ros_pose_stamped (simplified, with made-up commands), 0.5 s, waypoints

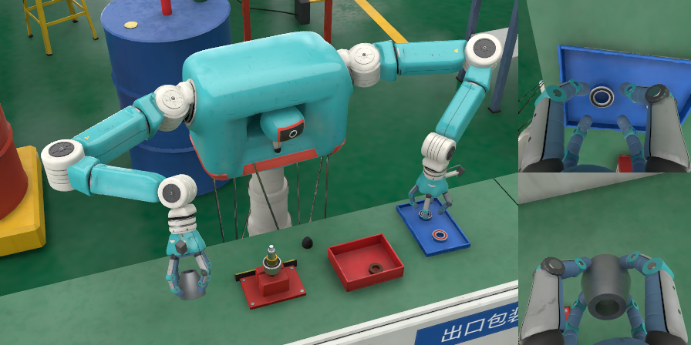R 506 -351 217, 58 -9 -81, -72 -53 -45, 52, tips 0 -30 122, 32 0 122, 0 34 123, -32 0 123. L 312 371 42, 1 0 -100, 68 74 0, 53, tips 0 33 123, 33 0 123, 0 -33 123, -33 0 123. Base. Camera 1435 -474 1304, -73 23 -64, 32 95 -4
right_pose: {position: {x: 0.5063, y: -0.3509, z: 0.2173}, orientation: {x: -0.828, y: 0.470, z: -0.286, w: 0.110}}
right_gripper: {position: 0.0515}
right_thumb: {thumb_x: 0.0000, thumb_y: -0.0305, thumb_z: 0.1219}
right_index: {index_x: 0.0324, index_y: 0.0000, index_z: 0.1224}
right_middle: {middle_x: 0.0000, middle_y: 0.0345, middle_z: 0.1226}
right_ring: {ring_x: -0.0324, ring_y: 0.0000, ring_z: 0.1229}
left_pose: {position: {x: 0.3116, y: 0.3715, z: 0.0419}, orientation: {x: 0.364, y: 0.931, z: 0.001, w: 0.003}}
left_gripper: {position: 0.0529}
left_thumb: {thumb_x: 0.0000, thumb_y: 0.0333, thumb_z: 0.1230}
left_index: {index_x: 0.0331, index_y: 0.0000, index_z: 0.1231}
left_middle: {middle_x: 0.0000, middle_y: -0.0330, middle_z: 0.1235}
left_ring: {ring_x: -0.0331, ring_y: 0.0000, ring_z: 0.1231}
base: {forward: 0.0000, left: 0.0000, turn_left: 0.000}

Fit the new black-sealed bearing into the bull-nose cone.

right_pose: {position: {x: 0.5056, y: -0.3507, z: 0.2187}, orientation: {x: -0.828, y: 0.470, z: -0.286, w: 0.110}}
right_gripper: {position: 0.0370}
right_thumb: {thumb_x: 0.0000, thumb_y: -0.0004, thumb_z: 0.1068}
right_index: {index_x: -0.0126, index_y: 0.0040, index_z: 0.0924}
right_middle: {middle_x: 0.0000, middle_y: -0.0124, middle_z: 0.0921}
right_ring: {ring_x: 0.0126, ring_y: 0.0050, ring_z: 0.0919}
left_pose: {position: {x: 0.3071, y: 0.3701, z: 0.0179}, orientation: {x: 0.366, y: 0.931, z: 0.001, w: 0.002}}
left_gripper: {position: 0.0328}
left_thumb: {thumb_x: 0.0000, thumb_y: 0.0244, thumb_z: 0.1230}
left_index: {index_x: 0.0235, index_y: 0.0000, index_z: 0.1231}
left_middle: {middle_x: 0.0000, middle_y: -0.0217, middle_z: 0.1235}
left_ring: {ring_x: -0.0235, ring_y: 0.0000, ring_z: 0.1231}
